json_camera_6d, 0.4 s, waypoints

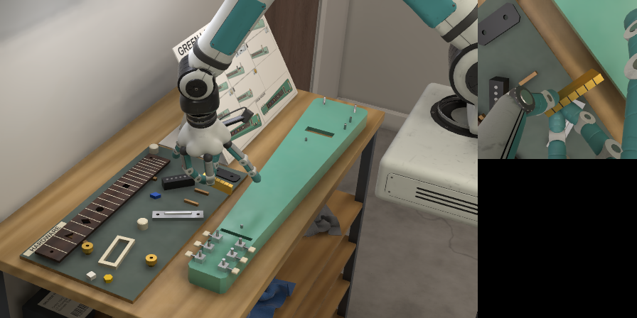R -62 35 1582, 7 75 66, -45 61 -66, 6, tips 0 -11 147, 95 -31 143, 7 9 147, -7 9 147, -97 -31 141. Base. Camera 976, 4 -84 -54
{"arm": {"position": [-0.062, 0.035, 1.582], "rotation": [0.893, 0.249, -0.375, -0.446, 0.610, -0.655], "gripper": 0.006, "thumb": [0.000, -0.011, 0.147], "index": [0.095, -0.031, 0.143], "middle": [0.007, 0.009, 0.147], "ring": [-0.007, 0.009, 0.147], "little": [-0.097, -0.031, 0.141]}, "base": [0.000, 0.000, 0.000]}

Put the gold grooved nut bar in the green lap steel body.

{"arm": {"position": [-0.029, 0.093, 1.499], "rotation": [0.897, 0.242, -0.369, -0.440, 0.545, -0.713], "gripper": 0.000, "thumb": [0.000, -0.003, 0.142], "index": [0.091, -0.029, 0.145], "middle": [0.003, 0.004, 0.143], "ring": [-0.002, 0.003, 0.143], "little": [-0.091, -0.030, 0.145]}, "base": [0.000, 0.000, 0.000]}
